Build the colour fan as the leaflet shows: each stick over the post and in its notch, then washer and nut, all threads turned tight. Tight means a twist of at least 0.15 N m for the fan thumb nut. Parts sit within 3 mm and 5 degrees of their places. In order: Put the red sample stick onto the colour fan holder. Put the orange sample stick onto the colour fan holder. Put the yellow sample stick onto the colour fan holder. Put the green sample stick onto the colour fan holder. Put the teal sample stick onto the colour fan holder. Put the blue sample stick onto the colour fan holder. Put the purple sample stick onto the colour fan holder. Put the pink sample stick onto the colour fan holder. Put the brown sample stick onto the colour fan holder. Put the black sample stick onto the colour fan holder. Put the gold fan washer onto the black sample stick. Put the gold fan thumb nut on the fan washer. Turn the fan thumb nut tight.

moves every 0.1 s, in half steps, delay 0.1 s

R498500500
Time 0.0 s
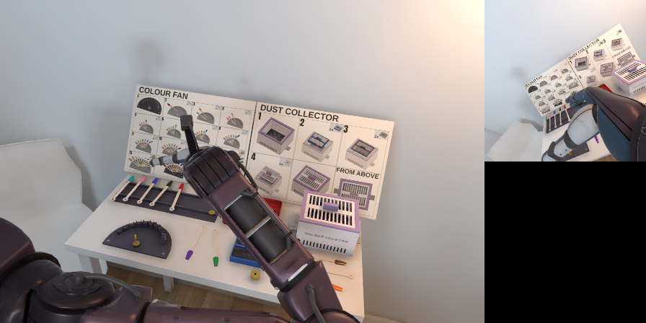C534 R471598395421537549560527576080t513490603i518589604m503590605r489590602l476588586e528612313

Rm500499500
Ri498500500m500484499r500491501l500498501
Ri496500500m500463488r500464495l502480506
Ri496500500m501452468r502446473l505455497
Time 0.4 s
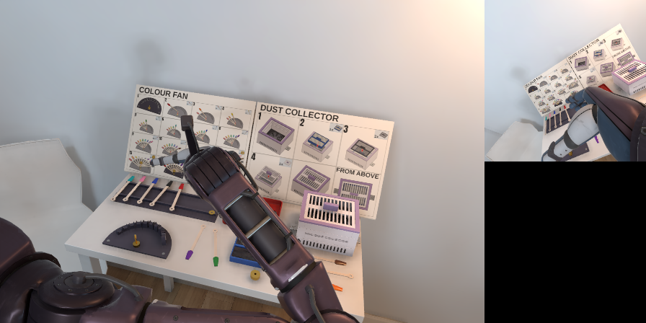C534 R471598395421537549560527576078t513490603i516589604m503573603r489577603l477583588e528612312

Ri497500500m502463463r502456456l506448474
Rm502483472l504466460
hold
Rm500499495l500500487
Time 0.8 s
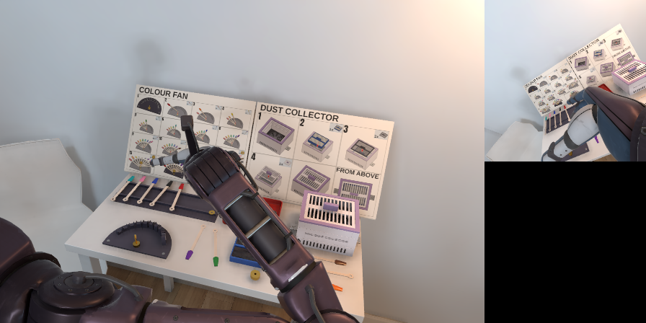C534 R471598395421537549560527576060t513489603i513589604m505536566r491534560l482532555e528612312

Rm500500496r500500498l501500498
R496494501r500500498l500500498
R496484501l500500498e500486500
R496472501r500500498e499470496
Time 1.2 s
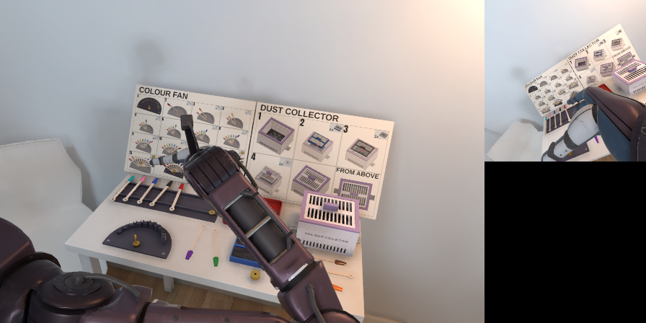C534 R471597395421537549559527576061t513489603i513589604m505536563r491533558l482533551e529611313

R498458500r500500498l500500499e500456492
R498446500e500450500
R498446500e499452504
R496448501e499452504
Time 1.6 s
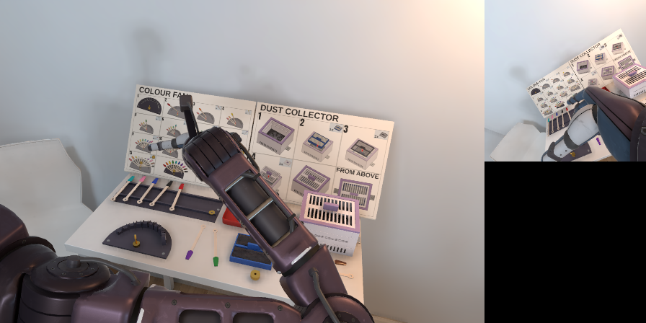C534 R471588395421537549559527576061t513489603i513589604m505536563r491533556l482533550e529603314

R498448502e500452500
R496450501e500452498
R498448500e500450498
R496452501e499452496
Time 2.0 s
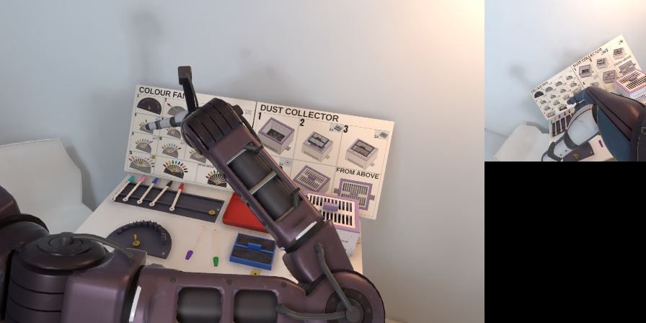C534 R471578395421537549559527576061t513489603i513589604m505536563r491533556l482533550e529593314

R498454500e499450494
R496452501e501450494
R498452500e499450494
R498454500e499450494
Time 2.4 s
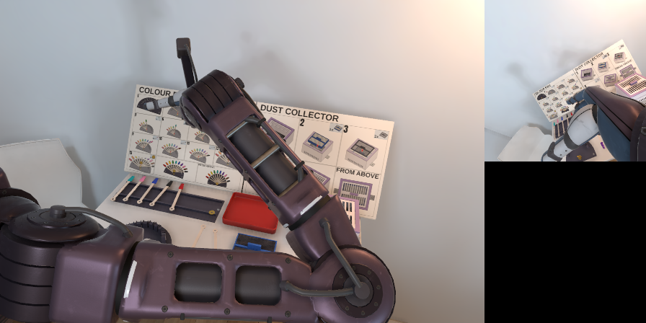C534 R471568395421537549560527576061t513489603i513589604m505536563r491533556l482533550e529584314

R498462500e500452488
R496476501e500464488
R496490501
hold
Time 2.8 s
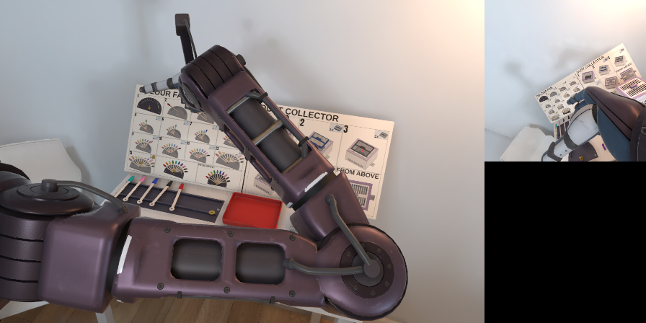C534 R471563395421537549560527576061t513489603i513589604m505536563r491533556l482533550e528577313

hold
hold
hold
B500499502
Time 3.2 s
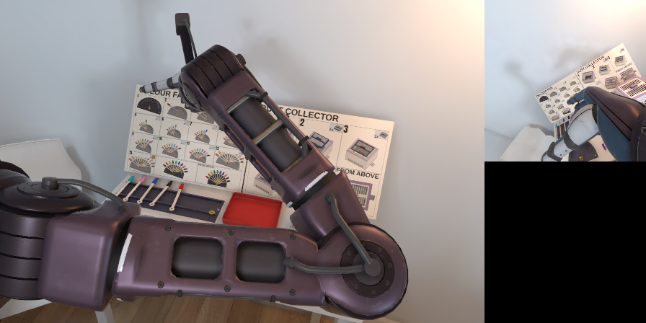C534 R471563395421537549560527576061t513489603i513589604m505536563r491533556l482533550e528577313

B503494509
B508486522
B513477536
B517469549
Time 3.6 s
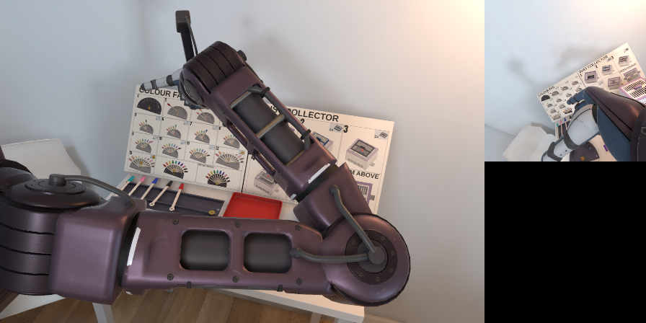C534 R471563399418537544555526579061t513489603i513589604m505536563r491533556l482533550e534577320

B521462559
B524457568
B527454574
B528452576
